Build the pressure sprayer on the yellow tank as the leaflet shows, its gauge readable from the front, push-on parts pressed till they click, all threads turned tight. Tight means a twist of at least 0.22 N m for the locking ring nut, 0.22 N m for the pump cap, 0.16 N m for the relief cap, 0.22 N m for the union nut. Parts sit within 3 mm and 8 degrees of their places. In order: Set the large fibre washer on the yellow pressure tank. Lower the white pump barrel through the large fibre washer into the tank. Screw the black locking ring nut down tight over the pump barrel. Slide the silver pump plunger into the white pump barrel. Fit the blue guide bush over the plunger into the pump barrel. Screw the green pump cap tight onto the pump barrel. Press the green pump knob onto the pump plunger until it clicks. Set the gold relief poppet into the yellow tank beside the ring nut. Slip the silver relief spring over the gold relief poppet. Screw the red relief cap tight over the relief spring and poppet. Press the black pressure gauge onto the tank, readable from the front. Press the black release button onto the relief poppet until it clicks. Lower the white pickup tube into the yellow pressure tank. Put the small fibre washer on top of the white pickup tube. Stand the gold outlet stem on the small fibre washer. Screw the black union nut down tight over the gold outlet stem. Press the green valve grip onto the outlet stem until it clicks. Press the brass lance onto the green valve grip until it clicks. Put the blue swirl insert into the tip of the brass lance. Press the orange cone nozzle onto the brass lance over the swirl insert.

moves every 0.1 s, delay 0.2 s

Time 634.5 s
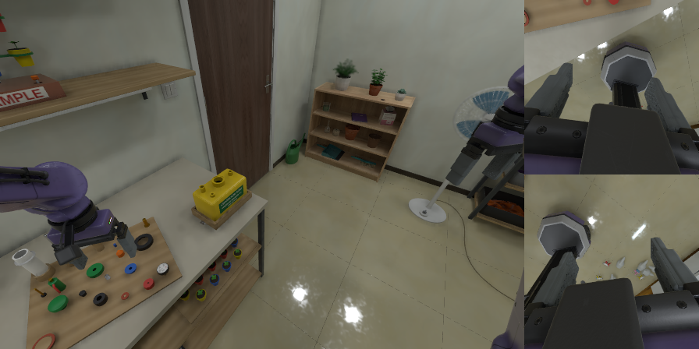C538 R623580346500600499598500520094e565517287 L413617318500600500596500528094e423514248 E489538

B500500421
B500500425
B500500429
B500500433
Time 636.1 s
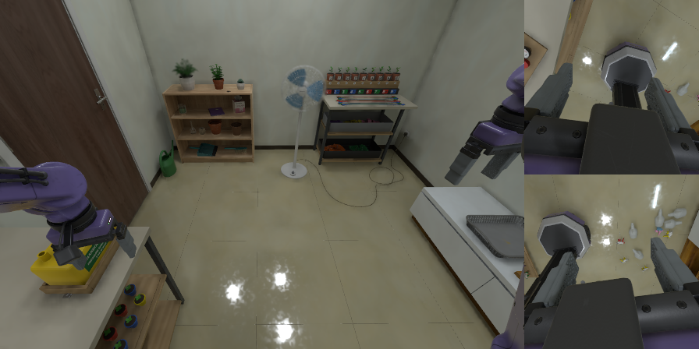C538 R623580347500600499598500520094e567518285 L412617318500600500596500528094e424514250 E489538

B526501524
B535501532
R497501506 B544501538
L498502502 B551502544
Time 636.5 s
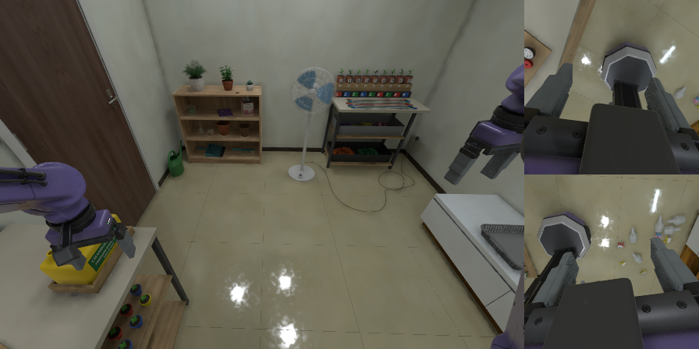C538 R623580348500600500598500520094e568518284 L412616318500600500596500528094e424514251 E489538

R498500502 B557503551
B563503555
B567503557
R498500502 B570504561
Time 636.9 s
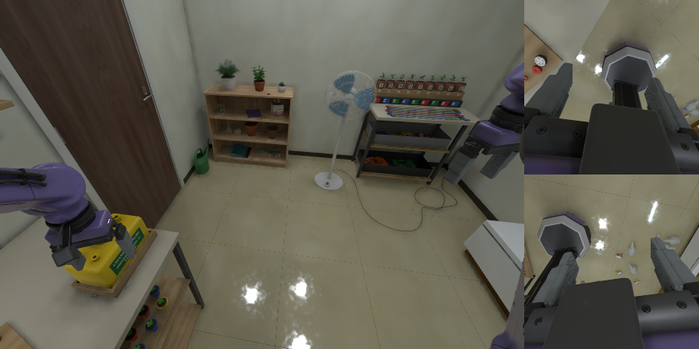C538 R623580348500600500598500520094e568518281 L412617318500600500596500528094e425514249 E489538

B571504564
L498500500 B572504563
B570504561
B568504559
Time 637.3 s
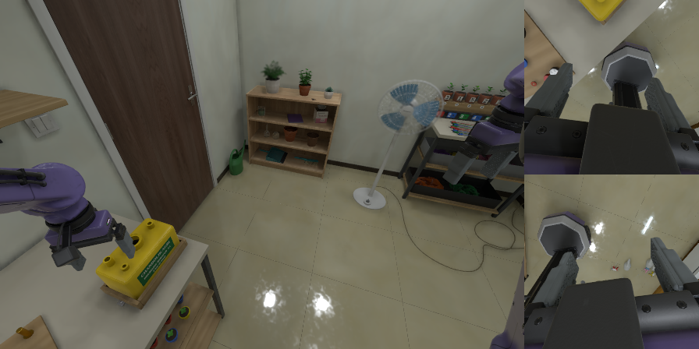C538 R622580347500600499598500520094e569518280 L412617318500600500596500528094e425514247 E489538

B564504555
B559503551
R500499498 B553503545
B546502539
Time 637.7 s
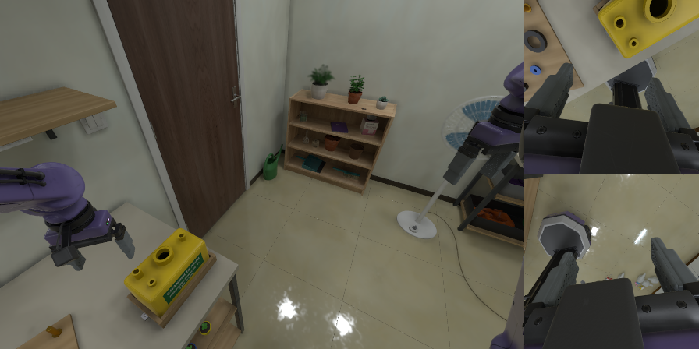C538 R623580347500600499598500520094e569518280 L412617318500600500596500528094e425514248 E489538

L501499498 B537502532
R501499496 B528501524
B519501515
R503499495 L502498497 B509501507
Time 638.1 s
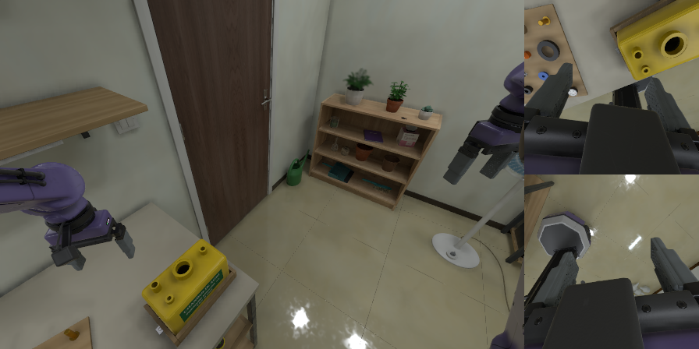C539 R623580347500600499598500520094e568518282 L412617318500600500596500528094e425514248 E489538

R503499496
hold
hold
hold
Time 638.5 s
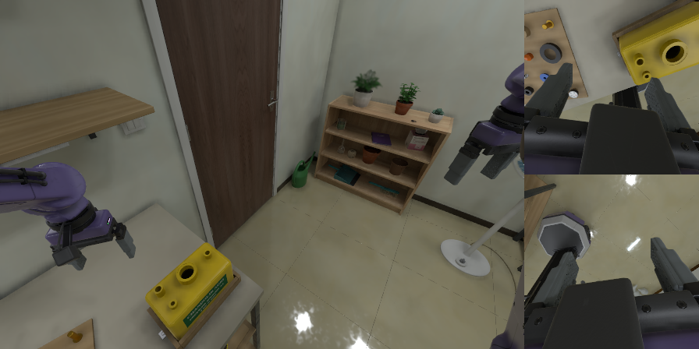C538 R623580347500600499598500520094e567518285 L412617318500600500596500528094e424514250 E489538

hold
hold
hold
hold
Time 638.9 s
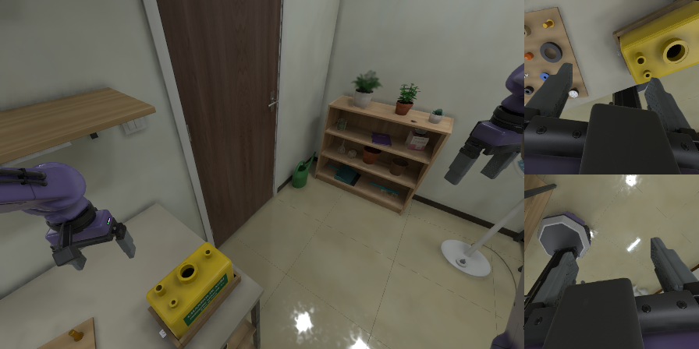C538 R623580347500600499598500520094e567518285 L412617318500600500596500528094e425514250 E489538

hold
L500500500
hold
hold
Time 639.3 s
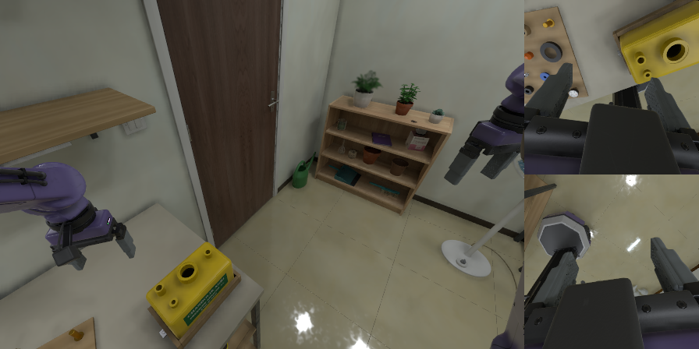C538 R623580347500600499598500520094e567518285 L412617318500600500596500528094e424514250 E489538

E511503
E535510
E568520
E602530
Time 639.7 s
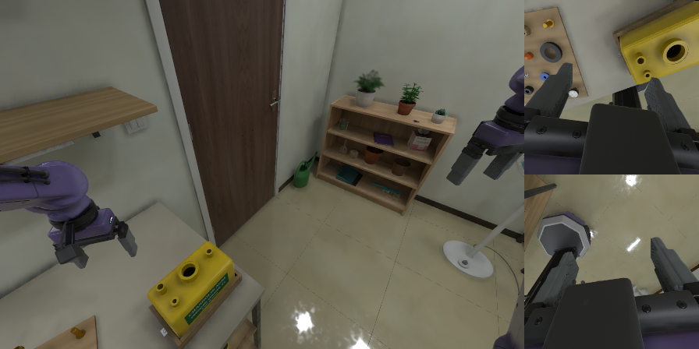C539 R625580345500600499598500518094e568517284 L414617320500600500597500526094e425514252 E490539

E628538
E642542
E642542
E628538
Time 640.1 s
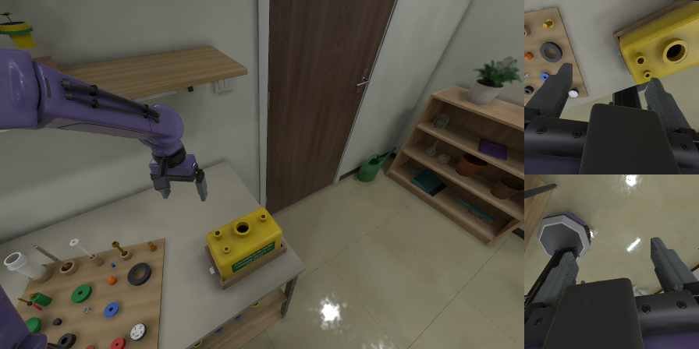C546 R662578285500600499597500476094e585515253 L459614349500600500599500484094e441511282 E514546

E601530
E565519
hold
hold
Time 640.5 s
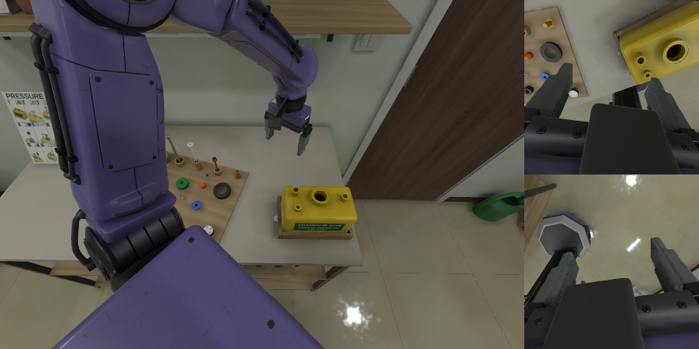C555 R668575200500600499572500431094e585512211 L524611357500600500578500437094e475508308 E544555

hold
hold
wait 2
L494492501500498500473
L487485502500496500500
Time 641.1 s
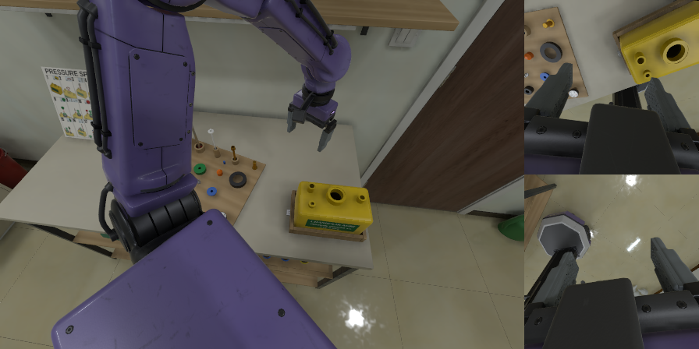C556 R665574188500600500567500426094e583512205 L533611355500600500573500431094e481508310 E548556

L471484505500493500500
L455492507500491500500
L443503508500488500500e480492486
L438511509500487500500e498493479
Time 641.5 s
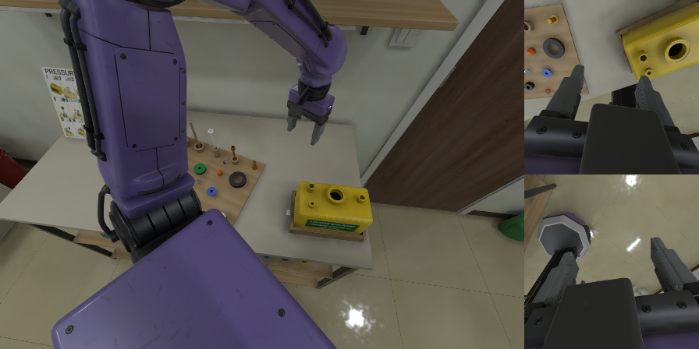C556 R665574188499600499567500426094e583512205 L529607356500600500576500434067e477506308 E548556

L438517509500486500500e510495479
L439519508500485501500e508497487
L440522506500483501500e502500498
L439524504500482501500e504501504
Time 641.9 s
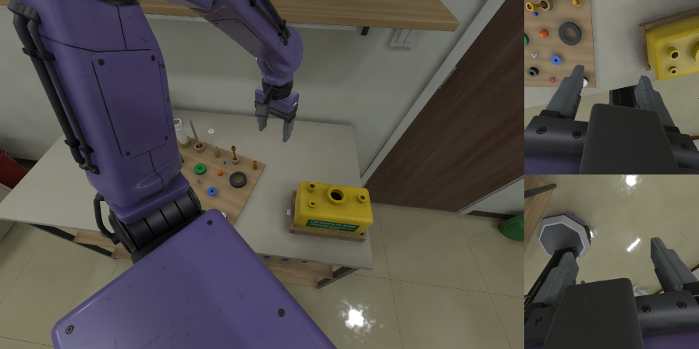C556 R665574188500600499567500426094e583512205 L508610359501600500585499447067e473504302 E548556

L439527503500481500500e511504507
L439527502500480501500e515506512
L441528501500479501500e507507518
L442528500501479501500e495508524
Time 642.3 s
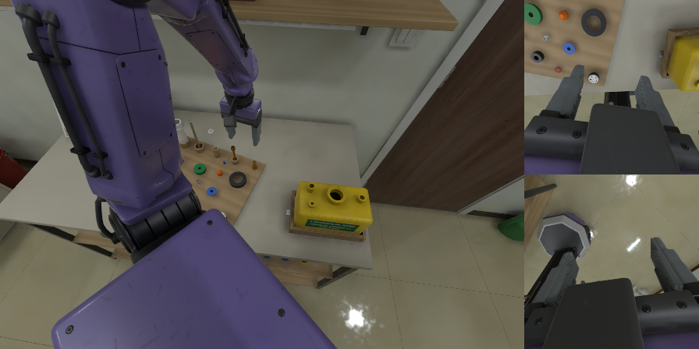C556 R665574188500600500567500426094e583512205 L487618361501600499594499466067e474504303 E548556

L442529499501478501500
L441530498500478501500
L441530498500478501500
L441530497500478501500
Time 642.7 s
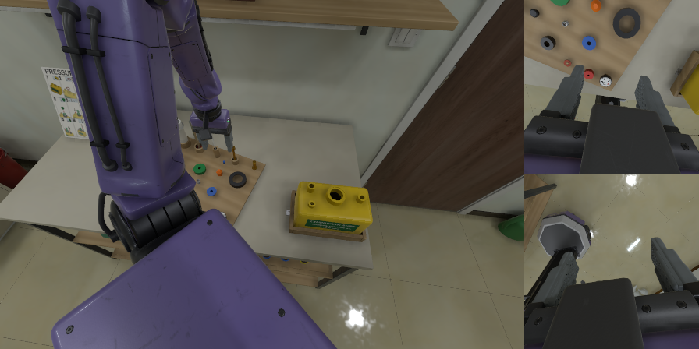C556 R665574188499600500567500426094e583512205 L466628361501600500600499491067e473507310 E548556

L442530497500478501500
L442530497500478501500
L441529497500479501500
L440529497500480501500e465524524
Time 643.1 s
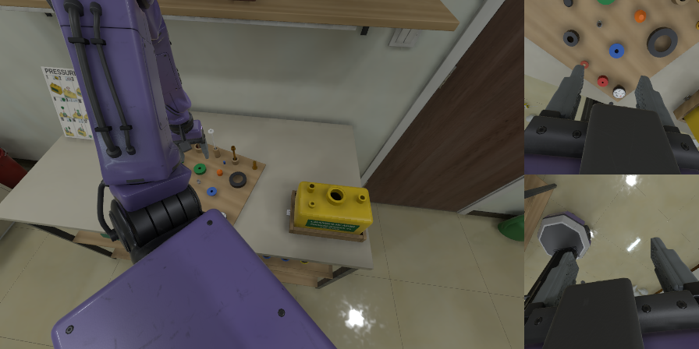C556 R665574188500600500567500426094e583512205 L445639360501600500598499518067e463512321 E548556

L440529498500481500500e470527524
L440529498500482500500e476531526
L440528499500483501500e476534525
L441529499501484501500e476536523
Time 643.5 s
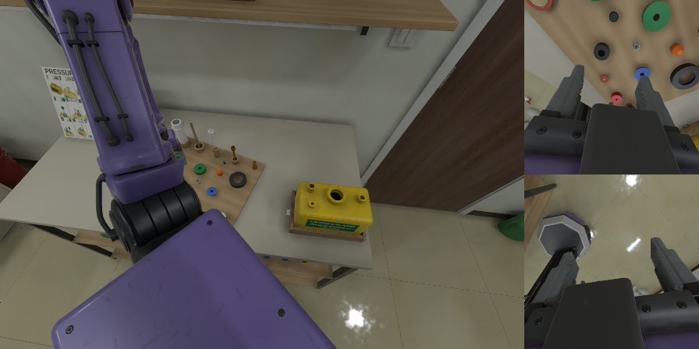C556 R665574188500600500567500426094e583512205 L424649359501600500591500542067e451520330 E548556

L443531500501486501500
L445533499501487501500e472541516
L454532500500489501500e475540513
L464531500500491500500e480536510
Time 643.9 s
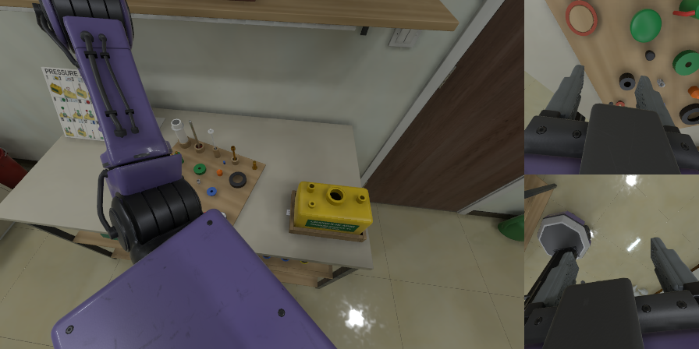C556 R665574188499600500567500426094e583512205 L403659359500600500580500560067e441533338 E548556

L478527501500493500500e483529506
L488523501501495500500
L495514501501497501500
L498507500
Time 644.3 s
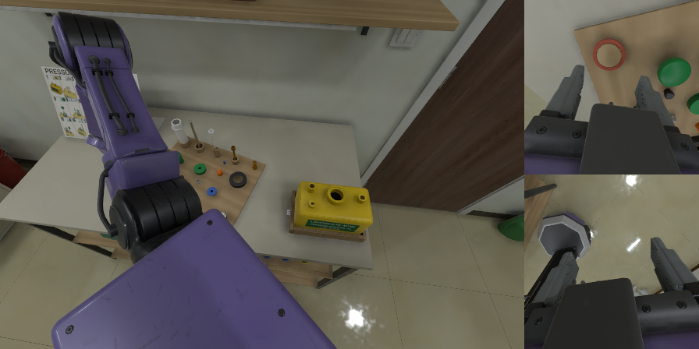C556 R665574188500600500567500426094e583512205 L389670358501600499573500569067e434546342 E548556

hold
hold
hold
L500506501
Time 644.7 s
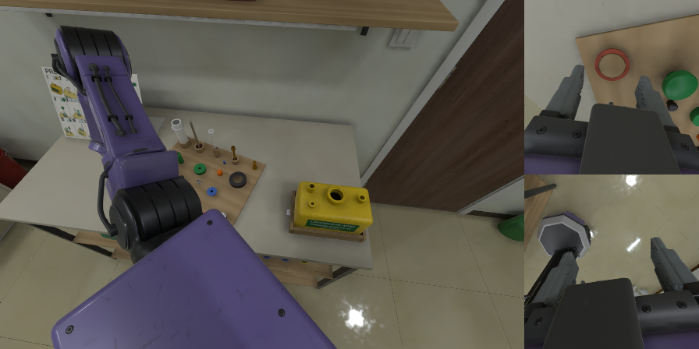C556 R665574188500600500567500426094e583512205 L388674359500600500571500571067e431549342 E548556

L500513501
L500518501
L500519501
L500517501
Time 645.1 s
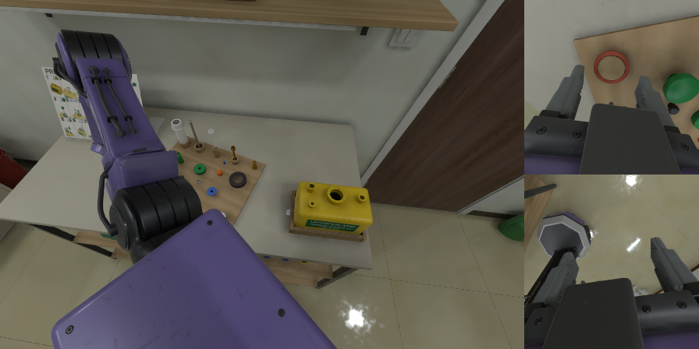C556 R665574188500600500567500426094e583512205 L388677359500600500571500571067e430551342 E548556

L500514500
L500509500
hold
hold
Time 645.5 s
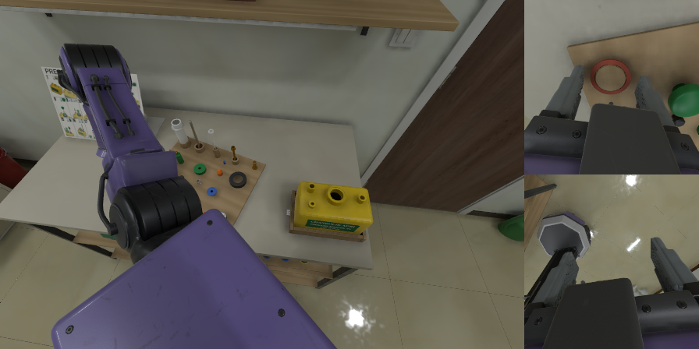C556 R665574188500600499567500426094e583512205 L388683359500600500571500571067e428555342 E548556

hold
L500500500500500500480
hold
hold
hold
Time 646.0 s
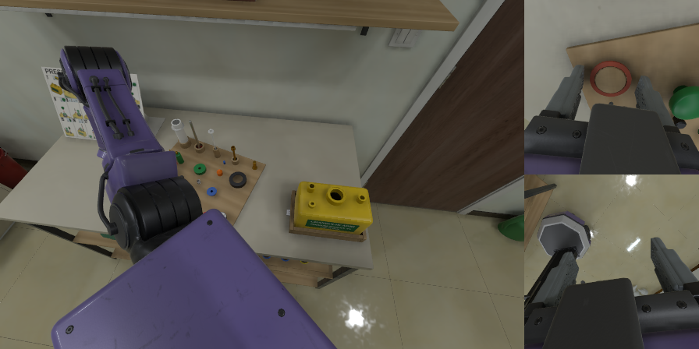C556 R665574188500600500567500426094e583512205 L388683359500600500571500571056e428556343 E548556

L501499500
L500495500
L502488500
L509477499500503500500
L520467499500507500500
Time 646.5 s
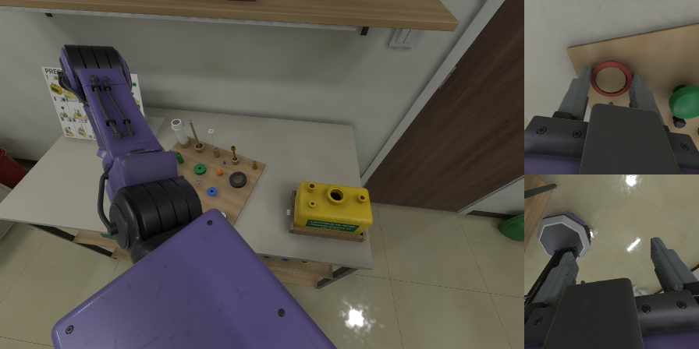C556 R665574188500600499567500426094e583512205 L388683359500600500571500571050e428556342 E548556

L535464498500511500500
L548467497500513500500
L557472496499514499500
L560477496499514499500
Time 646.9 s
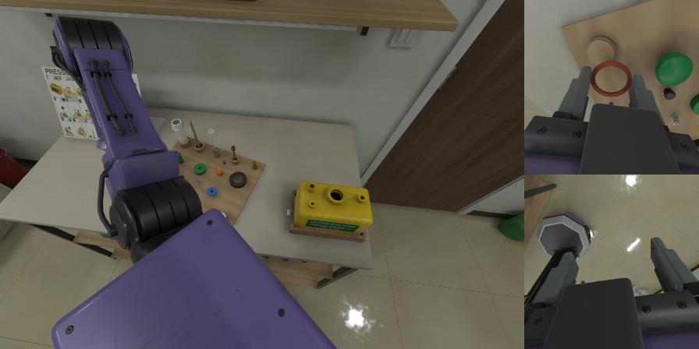C556 R665574188500600499567500426094e583512205 L396672359499600501577500564050e434546342 E548556

L561480496499515499500
L562482496500516500500
L563483496500518500500
L563483495500519500500
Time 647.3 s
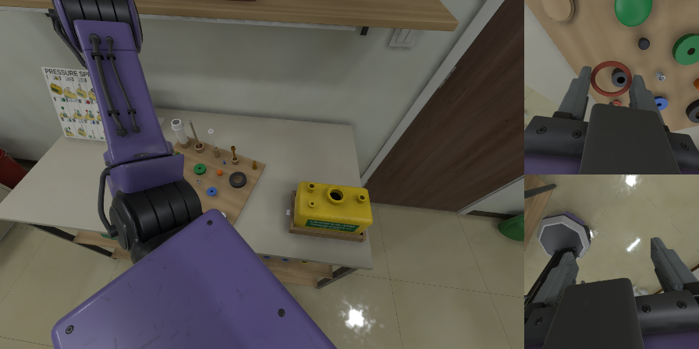C556 R665574188500600499567500426094e583512205 L417663357500600500587500549050e445533339 E548556

L563483495500520499500
L562483494499520499500
L561483494499521499500
L560483494499521499500
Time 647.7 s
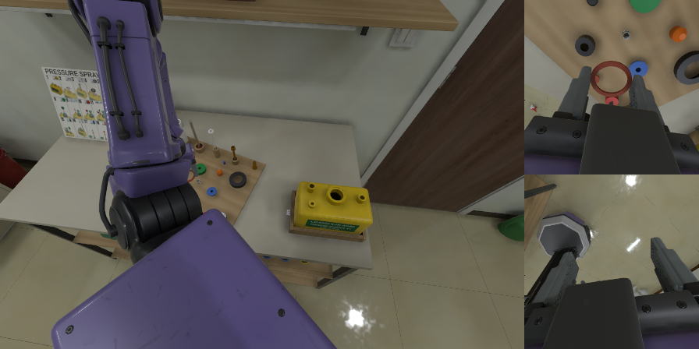C556 R665574188500600499567500426094e583512205 L439657356499600501596500528050e457524335 E548556

L560483493500522499500
L559483493500522499500
L557483492500522499500e540488472
L556483492500522500500e539490469
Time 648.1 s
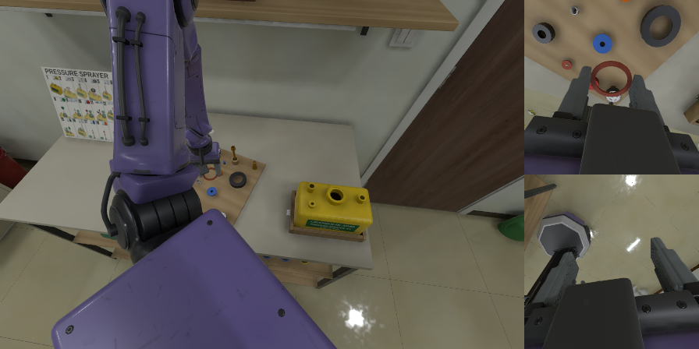C556 R665574188500600499567500426094e583512205 L461651353500600500600500502050e472518329 E548556

L557483491500522500500e536491467
L558483491500523499500e531492466
L558483490500522499500e527493465
L559482489499522499500e524495465
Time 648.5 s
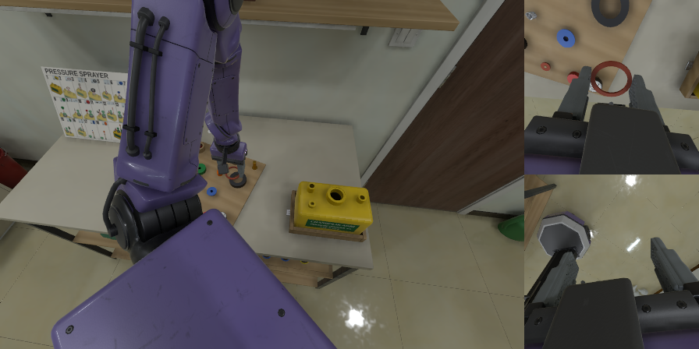C556 R665574188500600499567500426094e583512205 L481645350499600501597501474050e486514318 E548556

L560482489499522499500e521496465
L561482488499522499500
L562483488500521499500
L563483487500520499500
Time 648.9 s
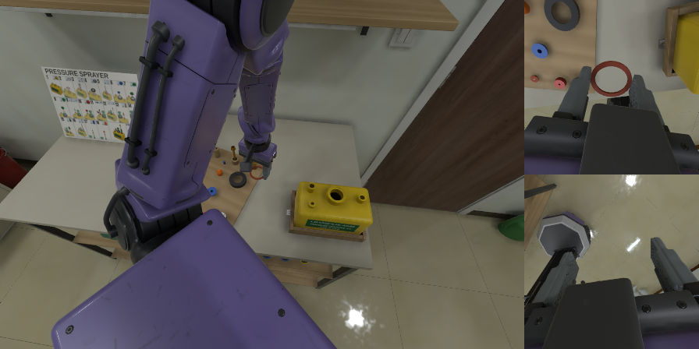C556 R665574188500600499567500426094e583512205 L502639346499600500586501449050e496512305 E548556

L563483487500518499500e507499483
L563485486499517499500e501499494
L564486486499516499500e498500505
L563489486499516499500e501503510
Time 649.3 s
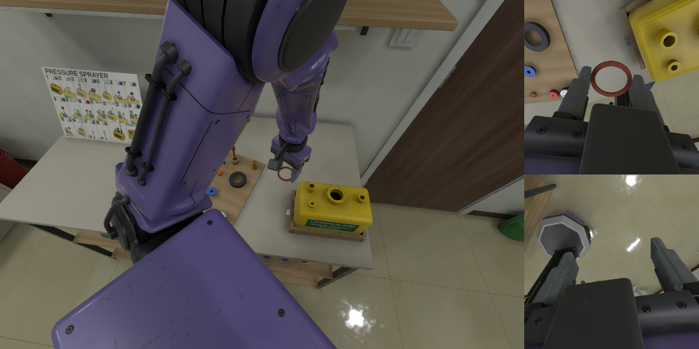C556 R665574188500600500567500426094e583512205 L523633341499600501571501430050e502512294 E548556

L563492486500515499500e506506512
L561496486500514499500e512511512
L554503487500511499500e516514512
L543510489500509499500e516515514
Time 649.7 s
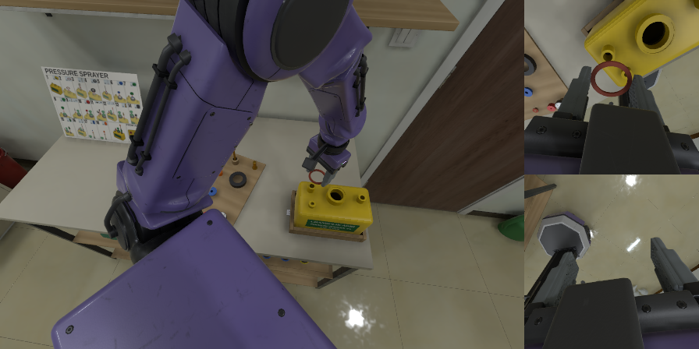C556 R665574188500600499567500426094e583512205 L546630335499600500556501417050e503513296 E548556

L528516493500507499500
L516517497500505498500
L506512500500503499500
hold
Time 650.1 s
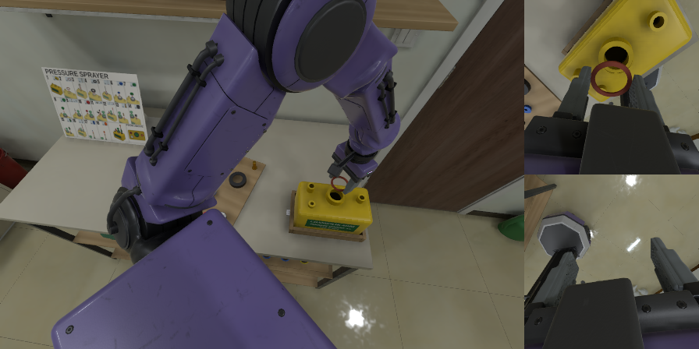C556 R665575188500600500567500426094e583512205 L560634332499600500547500412050e509518301 E548556

L500501500
hold
hold
L500511498
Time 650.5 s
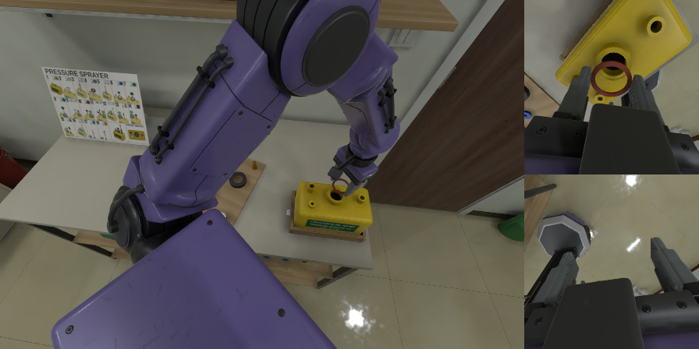C556 R665574188500600500567500426094e583512205 L561636331500600500545500411050e511520302 E548556

L500522497
L499529497
L500527498
L500517499
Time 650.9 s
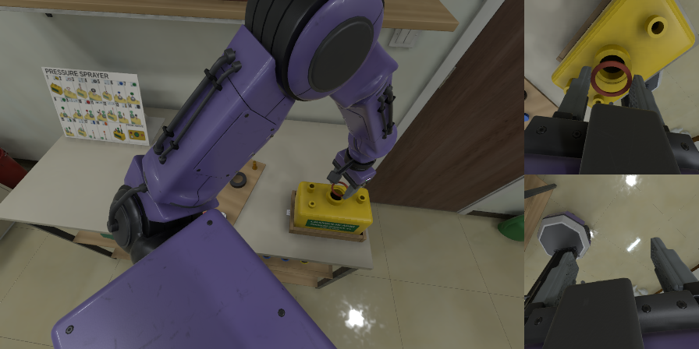C556 R665574188500600500567500426094e583512205 L561641331500600500545500411050e512522302 E548556

L500508500
hold
L499500500
hold
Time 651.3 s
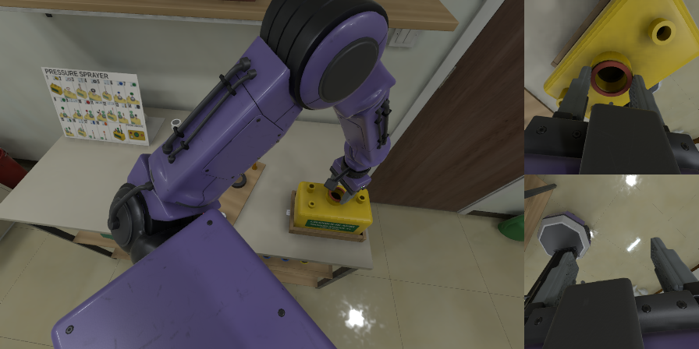C556 R665575188500600500567500426094e583512205 L561647330500600500545500411050e515526304 E548556

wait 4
L500501500
L500503500
L500504500
hold
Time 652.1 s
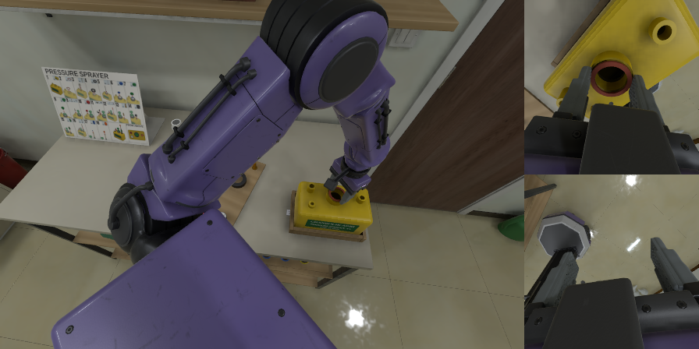C556 R665574188500600500567500426094e583512205 L561647330500600500545500411050e515526304 E548556

hold
L499501500500500500512
hold
hold
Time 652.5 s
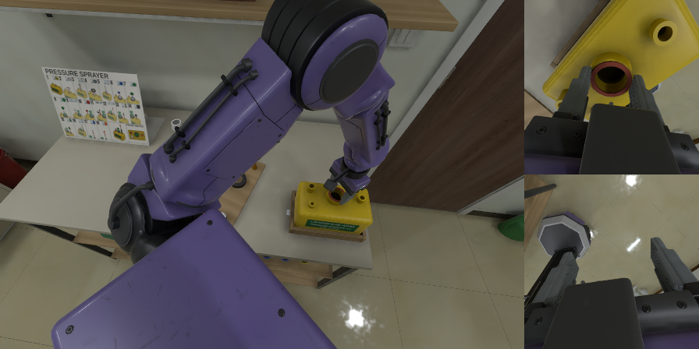C556 R665575188500600500567500426094e583512205 L561647330500600500545500411050e516526304 E548556

hold
L500498500
L498488501500499500500
L493478503500497500500
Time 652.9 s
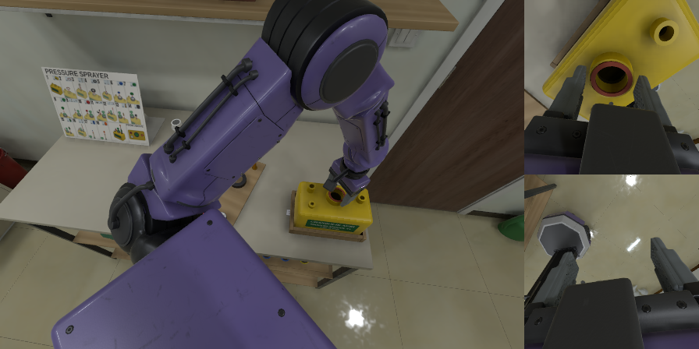C556 R665575188500600500567500426094e583512205 L561648330500600500545500411062e516526304 E548556

L479473509500494500500
L464476515500492500500
L450484521500490500500
L443492524500489500500
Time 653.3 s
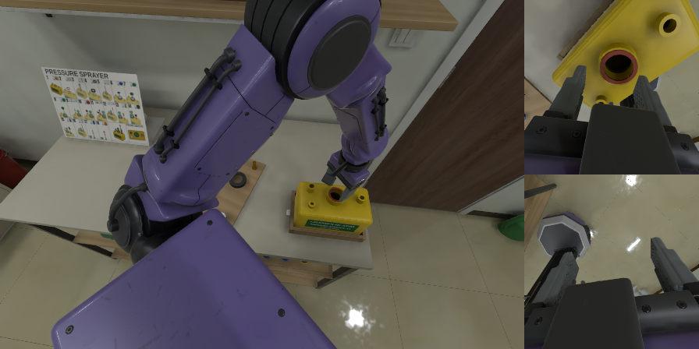C556 R665575188499600500567500426094e583512205 L556641332500600500549500413062e512522303 E548556

L439498526500488500500
L438502527500487500500
L439504527500486501500
L439505527500485501500
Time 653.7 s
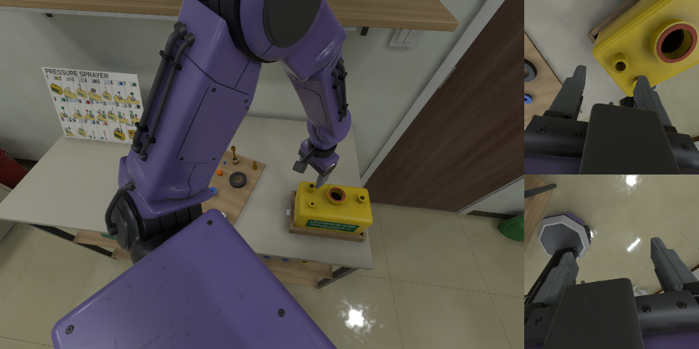C556 R665574188500600500567500426094e583512205 L537638341501600500561500420062e501515307 E548556

L439504527500484501500
L439504528500483500500
L439503529500483501500
L439502530500482501500
